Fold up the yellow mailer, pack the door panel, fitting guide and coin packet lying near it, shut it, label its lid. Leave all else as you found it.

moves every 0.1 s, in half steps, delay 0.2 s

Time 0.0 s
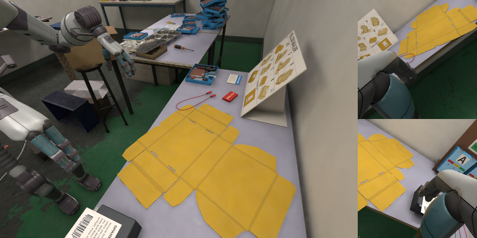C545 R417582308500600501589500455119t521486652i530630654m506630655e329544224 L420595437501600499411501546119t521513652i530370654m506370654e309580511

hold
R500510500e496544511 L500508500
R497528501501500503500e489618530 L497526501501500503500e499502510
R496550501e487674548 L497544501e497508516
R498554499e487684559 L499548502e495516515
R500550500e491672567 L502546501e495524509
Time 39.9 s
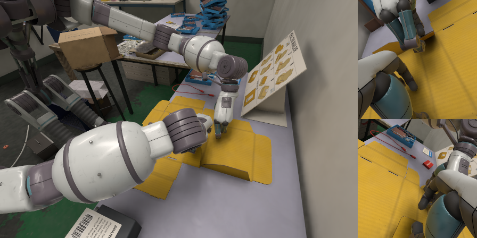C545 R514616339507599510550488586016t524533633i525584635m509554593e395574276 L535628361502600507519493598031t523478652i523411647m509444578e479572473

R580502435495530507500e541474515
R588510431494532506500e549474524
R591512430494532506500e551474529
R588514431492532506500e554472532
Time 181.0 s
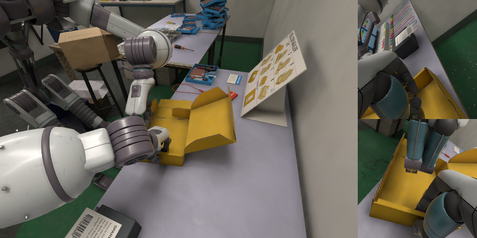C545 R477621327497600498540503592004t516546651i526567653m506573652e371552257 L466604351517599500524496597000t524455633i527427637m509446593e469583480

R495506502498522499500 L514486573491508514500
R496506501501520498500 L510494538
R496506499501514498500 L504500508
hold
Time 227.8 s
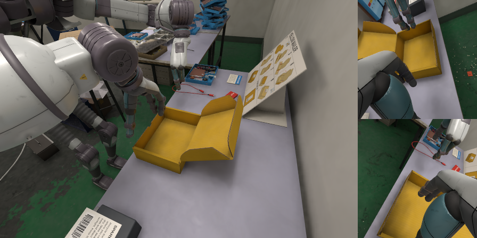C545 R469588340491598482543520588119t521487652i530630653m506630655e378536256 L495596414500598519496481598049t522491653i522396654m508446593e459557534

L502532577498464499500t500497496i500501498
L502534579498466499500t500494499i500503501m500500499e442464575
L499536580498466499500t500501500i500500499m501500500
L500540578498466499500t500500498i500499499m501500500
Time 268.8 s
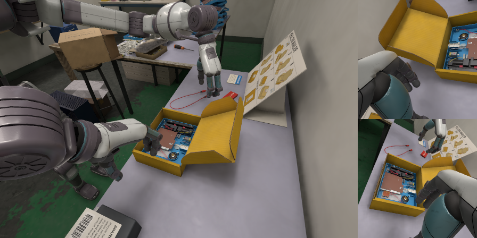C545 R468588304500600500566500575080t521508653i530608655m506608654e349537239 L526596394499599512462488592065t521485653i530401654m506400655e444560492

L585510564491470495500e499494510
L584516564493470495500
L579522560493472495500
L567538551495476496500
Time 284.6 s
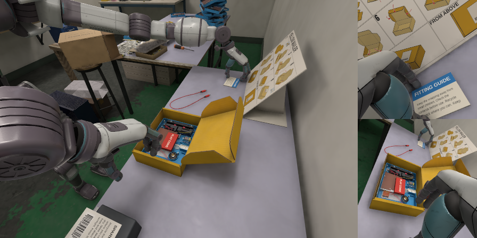C545 R468588303500600500566500575080t521508653i530608655m506608654e349538239 L579627464500600500409500541056t521481653i530405655m505404655e445562488

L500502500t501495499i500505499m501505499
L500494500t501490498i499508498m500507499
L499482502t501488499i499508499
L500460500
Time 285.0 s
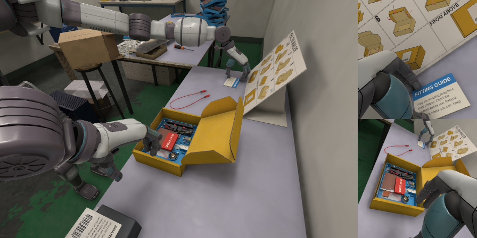C545 R468588303500600500566500575080t521508653i530608655m506608654e349538239 L579627464500600500409500541052t521479653i530409655m506405655e445562488

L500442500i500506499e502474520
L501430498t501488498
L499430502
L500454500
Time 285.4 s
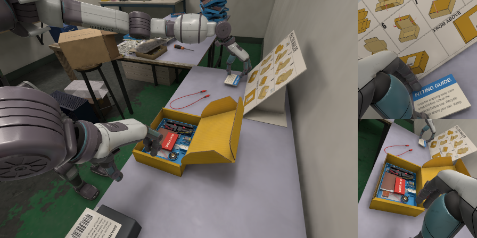C545 R469588303500600500566500575080t521508653i530608655m506608654e349538239 L579620464500600500409500541051t521479654i530411655m505405655e444559491

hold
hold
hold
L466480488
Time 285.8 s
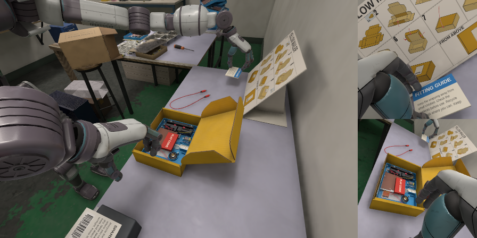C545 R468588303500600500566500575080t521508653i530608655m506608654e349537239 L579610464500600500409500541051t521479653i530411654m505405655e444555494

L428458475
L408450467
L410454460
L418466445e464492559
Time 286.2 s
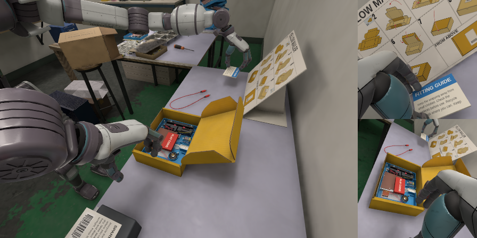C545 R469588303500600500566500575080t521508653i530608655m506608654e349537239 L570605461501600501409500541051t521479653i530411654m505405655e437557508

L425478431
L431488420499498504500
L435494413
L437498408
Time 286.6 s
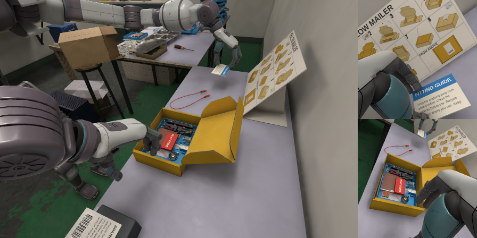C545 R468588303500600500566500575080t521508653i530608655m506608654e349538239 L553599449501600501409501541051t521479653i530411654m505405655e430556517

L439500404
L439500404e507510486
L440500407500498500500e509508482
L439500408e511514476
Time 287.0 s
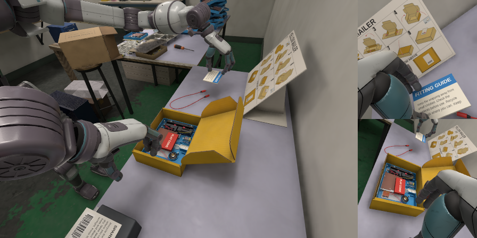C545 R468588303500600500566500575080t521508653i530608655m506608654e349538239 L542598432500600500408500540051t521479653i530411654m505405655e430559516

L438500406e513518471
L438502406499500502500e515520465
L440498405e517520459
L440500407e518520455
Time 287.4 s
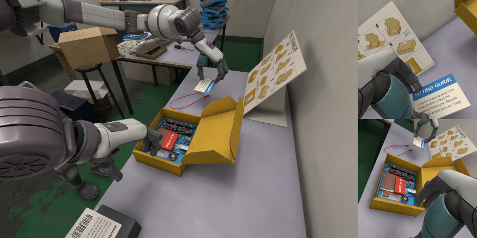C545 R468588303500600500566500575080t521508653i530608655m506608654e349538239 L528598410500600500408500539051t521479653i530411654m505405655e433563509

L438502406e517522451
L438500406e519520445
L438500406500498500500e519520441
L439500408
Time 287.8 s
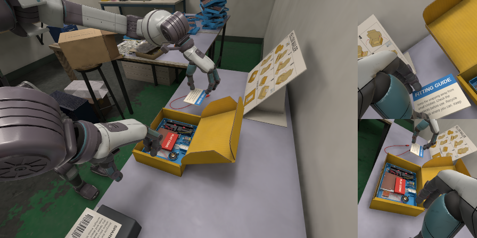C545 R468588303500600500566500575080t521508653i530608655m506608654e349538239 L517598393500600500408500539051t521479653i530411654m505405655e436566502

L440498407
L438500406
L436502405e518518426
L438504410500498500500e515514427
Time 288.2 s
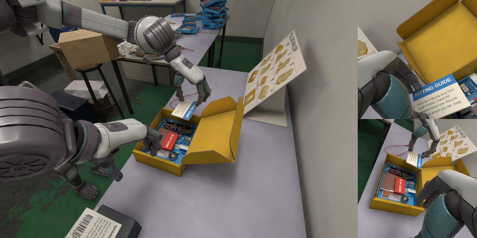C545 R468588303500600500566500575080t521508653i530608655m506608654e349537239 L505598373500600500407500538051t521479653i530411654m505405655e440571489

L442504418
L442508424
L444510431
L463508455
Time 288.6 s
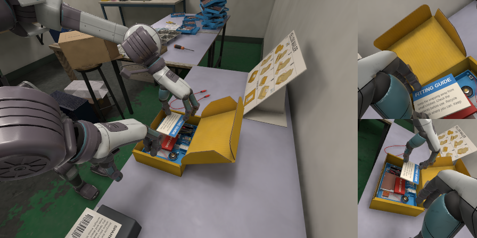C545 R468588303500600500566500575080t521508653i530608655m506608654e349537239 L492599354500600500407500537051t521479653i530411654m505405655e443574474

hold
L500500500
hold
L499504502
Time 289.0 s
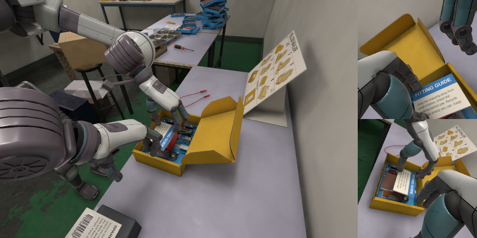C545 R468588303500600500566500575080t521508653i530608655m506608654e349537239 L485600344500600500407500537051t521479653i530411654m505405655e444577465

L500528500e495506507
L500558500e488518509
L500572500e484526509
L499568502e483528507
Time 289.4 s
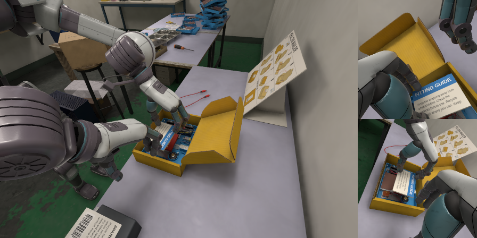C545 R468588303500600500566500575080t521508653i530608655m506608654e349537239 L485602345500600500407500537051t521479653i530411654m505405655e443578466

L500552500e487520506
L500540500
L500518500t501492499i500502499m500503499
Lt500500499i500494500m500497500
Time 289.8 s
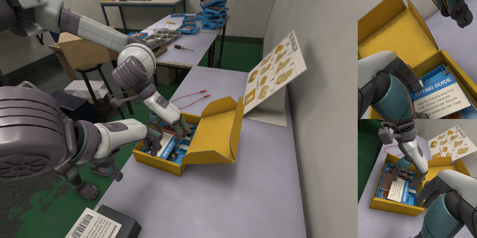C545 R469588303500600500566500575080t521508653i530608655m506608654e349538239 L485616345500600500407500537051t521479653i530411654m505405655e440583467

L500500500t500506500i500489500m500493500
Lt500508500i500488500m500493499
Li500493500
Lm500499500
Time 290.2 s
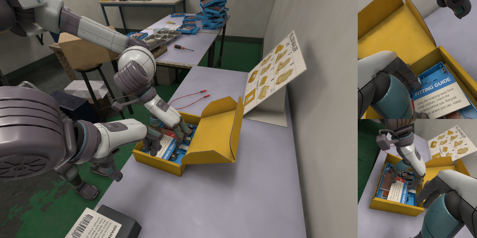C545 R468588303500600500566500575080t521508653i530608655m506608654e349538239 L485618345500600500407500537060t521482653i530402654m505400655e440584468

hold
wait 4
L500498500
L500476500
L500450500
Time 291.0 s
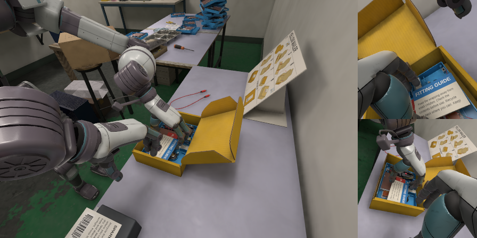C545 R468588303500600500566500575080t521508653i530608655m506608654e349538239 L485618345500600500407500537068t522486653i530398654m505398654e440584468

L504422499
L511406500t500501500i500499500m500499500e526458486
L530400500504502506500t500504500i500496500m500495500e533444480
L551408499506506513500t500508500i500493500m500492500e535438472
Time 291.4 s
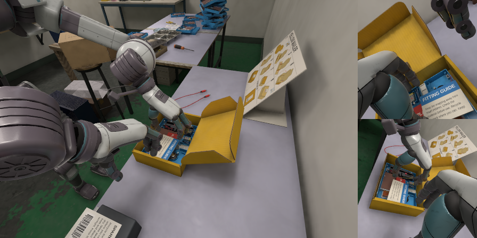C545 R468588303500600500566500575080t521508653i530608655m506608654e349538239 L485607345500600500407500537068t522486653i530398654m505398654e441581467

L570416499507508517500t500510500i500490500m501490500
L578420500507508517500t500509500i500491500m501491500
L582420502507508515500t500506500i500494500m500494500
L581420499507508515500
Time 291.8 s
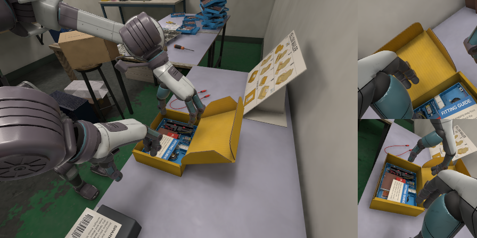C545 R468588303500600500566500575080t521508653i530608655m506608654e349538239 L496588345492600504409491541087t521495653i530388654m506388654e448569462

L578420500507508515500
L580422496508508513500
L578438483509502516500
L577456463509496516500e510418400
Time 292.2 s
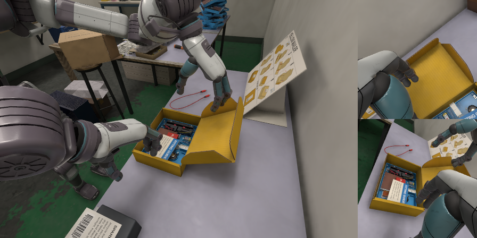C545 R468588303500600500566500575080t521508653i530608655m506608654e349538239 L512571346480597510414478545095t521500653i530385654m506384654e454555451

L567480449509490516500
L556494443508488513500
L547506445507486511500
L542518453506488506500
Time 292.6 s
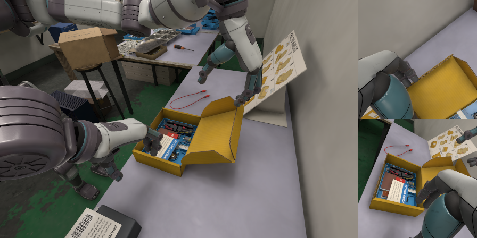C545 R468588303500600500566500575080t521508653i530608655m506608654e349537239 L528563337465592515417461540095t521500653i530384654m506384654e456535425

L534534463506492506500
L526556475506496506500
L518570485505498504500
L513576492504498501500
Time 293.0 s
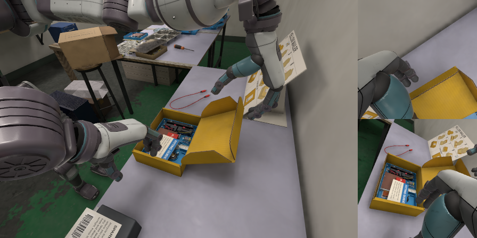C545 R468588303500600500566500575080t521508653i530608655m506608654e349537239 L535569329456588516418453533095t521500653i530384654m506384654e450523400

L509558499e470488441
L504528499e490502480
L504514501e502512501
Le504504501
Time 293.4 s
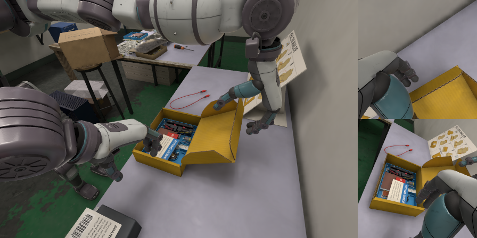C545 R468588303500600500566500575080t521508653i530608655m506608654e349537239 L536580329454587517419451532095t521500653i530384654m506384654e444520389

hold
hold
L501500498500500500500
hold
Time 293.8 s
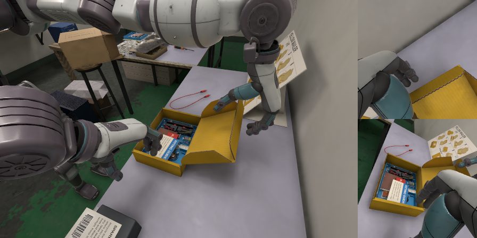C545 R469588303500600500566500575080t521508653i530608655m506608654e349537239 L537581329455588517418452532095t521500653i530384654m506384654e444521389

hold
R508504526488492509500 L499500502
R518508551478486515500
R525508568474482520500 Le499498497
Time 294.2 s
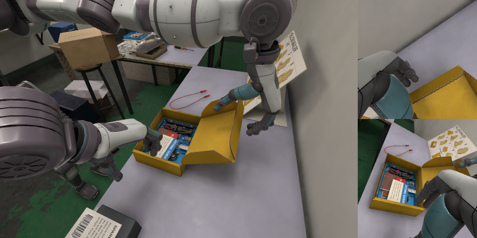C545 R468588304498600497565503576080t521508653i530608655m506608654e352536240 L536581329455588518418452532095t521500653i530384654m506384654e444521389

R524510564472484520500
R522508563472484520500
R518510562472484518500e593472561
R518512562472482518500e591472566 Le501500498
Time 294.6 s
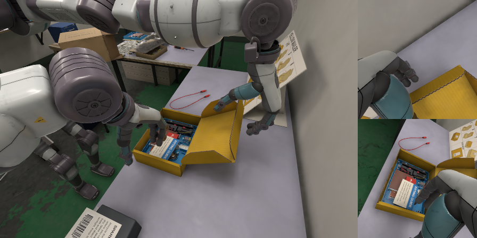C545 R473590317486596477553527580080t521508653i530608655m506608654e371532251 L537581329455587517418452532095t521500653i530384654m506384654e444521389

R519522560474484518500e585480571
R518532551481488512500 Le496490492
R514546539489494507500
R510558527
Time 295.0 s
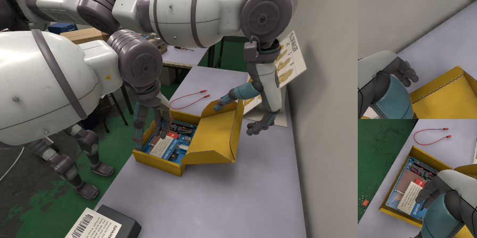C545 R475593327479589460541545579080t521508653i530608655m506608654e385528262 L537581329455588517418452532095t521500653i530384654m506384654e445521390

R506562519499498502500
R504554512500498500500
R502540507 Le498490493
R499522502
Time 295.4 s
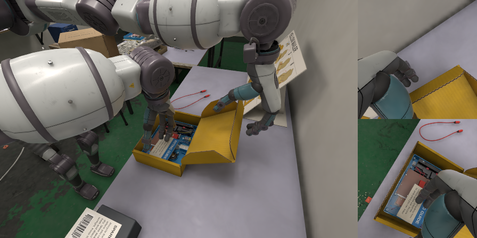C545 R477605332478587457538549578080t521508653i530608655m506608654e391533270 L537581329455588517418452532095t521500653i530384654m506384654e444522389

hold
hold
hold
hold
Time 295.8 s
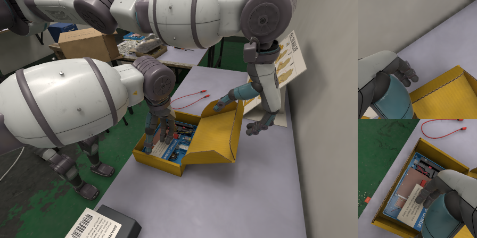C545 R477609333478587456539549578080t521508653i530608655m506608654e392536271 L537581329455588517418452532095t521500653i530384654m506384654e444520389

R503502499
R503504499
hold
R502504501
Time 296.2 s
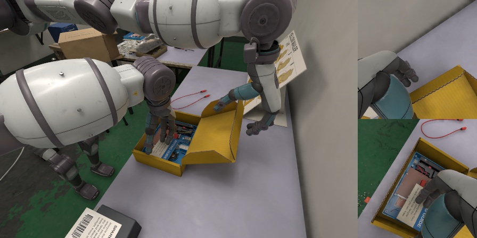C545 R477609333478587457539549578080t521508653i530608655m506608654e391536270 L537581329455588517418452532095t521500653i530384654m506384654e444521389

R506504508
R507506517
R509504522
R509502522
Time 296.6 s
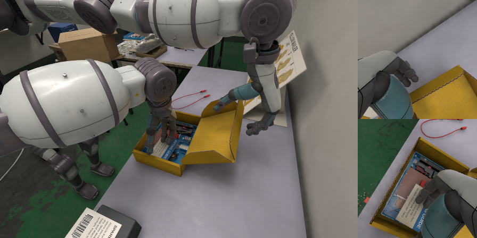C545 R478610334478587457539548579080t521508653i530608655m506608654e392537271 L537581329455588517418452532095t521500653i530384654m506384654e444521389

R509502522
R509504522
R509504522
R510502520
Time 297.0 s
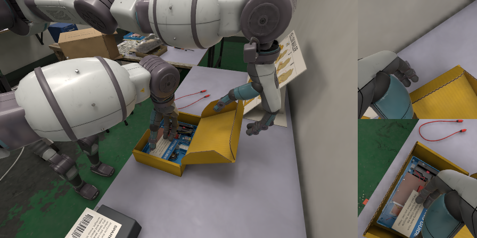C545 R480611338478587457539549578080t521508653i530608655m506608654e395537275 L537581329455588517418452532095t521500653i530384654m506384654e444521389

R506502513
hold
hold
hold
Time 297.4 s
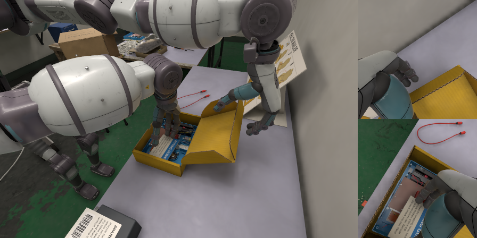C545 R481612342478587456539549578080t521508653i530608655m506608654e397538278 L537581329455588517418452532095t521500653i530384654m506384654e444521389

R493492485501502498500
R485486469
R481490457
R482500462
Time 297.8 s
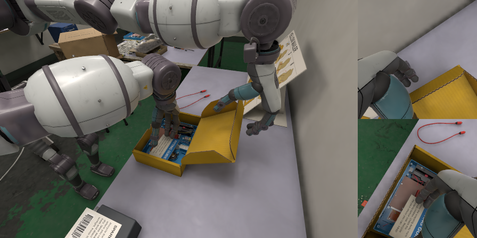C545 R480611340479588457539548578080t521508653i530608655m506608654e396538277 L537581329455588517418452532095t521500653i530384654m506384654e444521389

R490512475
R497516490e497500497
R500514500 Le499496497
hold
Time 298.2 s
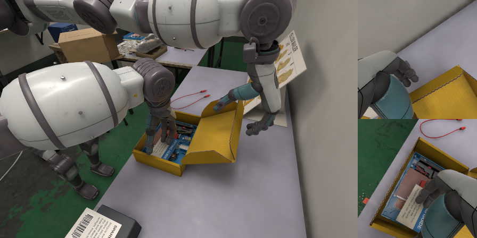C545 R478612333479588457540548578080t521508653i530608655m506608654e391538271 L537581329455588517418452532095t521500653i530384654m506384654e444521389

hold
hold
Ri500502500
hold
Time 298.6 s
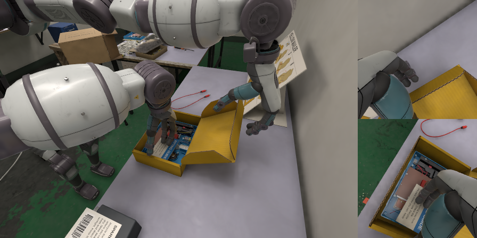C545 R478612334479588457540548578080t521508653i530607655m506608654e391538271 L537581329455588517418452532095t521500653i530384654m506384654e444520389

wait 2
R502504505
R506504513i501502499
R509502522
R510502525
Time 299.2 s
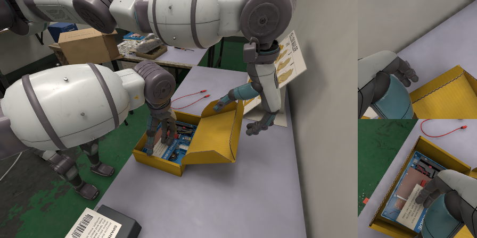C545 R478612334479588457540548578079t521507653i530606655m506608654e392538272 L537581329455588517418452532095t521500653i530384654m506384654e444520389

R510502525i500503500
R511502523i500504500
R508502520
Ri499504500
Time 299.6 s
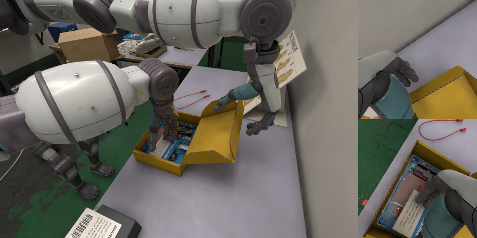C545 R480612338478588457540548578079t521507653i530607654m506608654e394539275 L537581329455588517418452532095t521500653i530384654m506384654e444520389

hold
Ri499504500
Ri500504501
R501500498
R499480496i500505500
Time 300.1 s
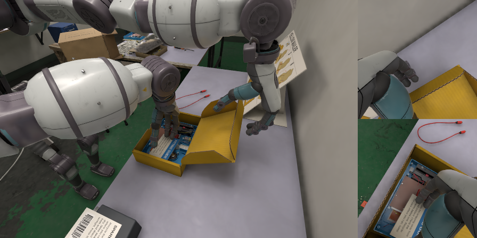C545 R480612341479588457540548578080t521507653i530607654m506608654e396539276 L537581329455588517418452532095t521500653i530384654m506384654e444520389

R498458495
R484444497504498489500i500500499
R470450500509498475500i500497500e451482440
R460458499513496469500i500497500e432490427 Le501502498
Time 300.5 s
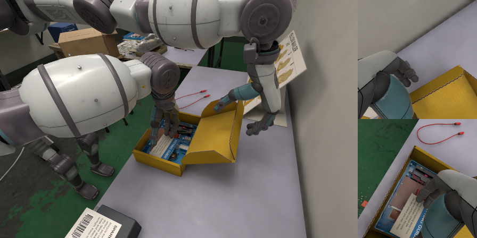C545 R480608341479588457540548578082t521507653i530612655m506608654e395537275 L537581329455588517418452532095t521500653i530384654m506384654e444520389

R461466501516496467500e429498430
R463476504516494467500 Le496488492
R463486508514492467500
R464492513511490468500
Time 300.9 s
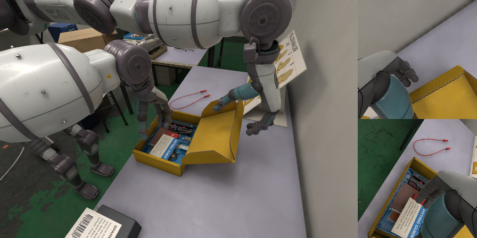C545 R473599341501594466546530583081t521507653i530609654m506608654e380535259 L537581329455588517418452532095t521500653i530384654m506384654e444521389

R463498514511490468500
R471504515509490474500 L501508498499500497500e514552526
R478506514507492479500 L496518501498500495500e527608556
R485508512506494483500 L489530507498502495500e524614564
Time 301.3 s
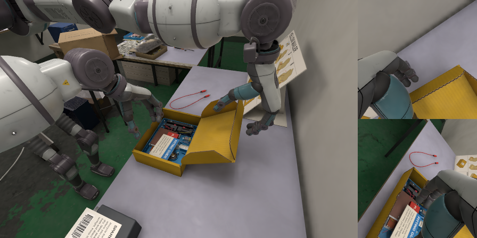C545 R467597344522594474546514588080t521507653i530609654m506608654e369539251 L537581329455588517418452532095t521500653i530384654m506384654e444520388

R485510512505494485500 L487528508e511582553
R478508514505490479500 L473514510501500504500e507548534
R469514516508488471500 L455504514504500512500
R466516518509488467500 L447478519505500515500
